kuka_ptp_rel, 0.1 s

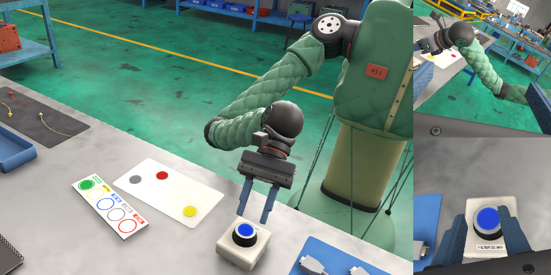R joints 51 24 -36 106 -154 88 33, 911 -112 92, 75 12 -65, 16 -99 0, 38. L joints 33 28 2 132 -84 73 -1, 609 165 283, 26 -96 -7, -94 -27 21, 110. Torso joints 505. Camera 1366 60 588, -70 -45 -55, -56 83 4

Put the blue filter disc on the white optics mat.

R: PTP_REL {A1 -0.04, A2 -0.08, A3 -0.09, A4 -0.54, A5 -0.24, A6 -0.36, A7 0.01}
